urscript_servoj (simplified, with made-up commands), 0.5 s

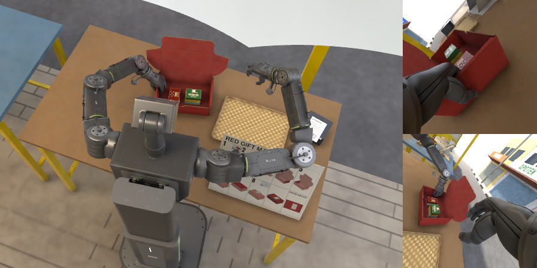R joints 66 70 -47 100 110 -66 -31, 522 -283 1152, 14 21 -97, 55 79 25, 37, tips 12 14 104, 18 64 106, 3 64 105, -11 63 102, -23 66 92. L joints 70 30 -98 54 128 -56 -86, 571 150 831, 0 0 -100, 2 100 0, 3, tips 14 -31 104, 18 -48 105, 3 -46 105, -11 -45 103, -23 -43 91. Torso joints 770. Base. Camera -478 -213 2533, 45 6 -89, 20 -98 4
right: servoj([1.1446, 1.2294, -0.8156, 1.7373, 1.9283, -1.1451, -0.5404])
right: rq_move(139)
right: set_thumb([0.012, 0.014, 0.104])
right: set_index([0.018, 0.064, 0.106])
right: set_middle([0.003, 0.064, 0.105])
right: set_ring([-0.011, 0.063, 0.102])
right: set_little([-0.023, 0.066, 0.092])
left: servoj([1.2265, 0.5183, -1.7151, 0.9356, 2.2315, -0.9737, -1.5089])
left: rq_move(245)
left: set_thumb([0.014, -0.031, 0.104])
left: set_index([0.018, -0.048, 0.105])
left: set_middle([0.003, -0.046, 0.105])
left: set_ring([-0.011, -0.045, 0.103])
left: set_little([-0.023, -0.043, 0.091])
set_torso([0.770])
set_base([0.000, 0.000, 0.0000])

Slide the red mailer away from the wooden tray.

right: servoj([1.1473, 1.2339, -0.8151, 1.7554, 1.9229, -1.1416, -0.5254])
right: rq_move(138)
right: set_thumb([0.013, 0.015, 0.104])
right: set_middle([0.003, 0.065, 0.105])
left: servoj([1.2280, 0.5343, -1.7150, 0.9566, 2.2304, -0.9664, -1.5041])
left: rq_move(255)
left: set_thumb([0.018, -0.066, 0.081])
left: set_index([0.016, -0.026, 0.095])
left: set_middle([0.004, -0.037, 0.099])
left: set_ring([-0.010, -0.039, 0.100])
left: set_little([-0.022, -0.042, 0.091])
set_base([-0.012, 0.016, -0.0058])
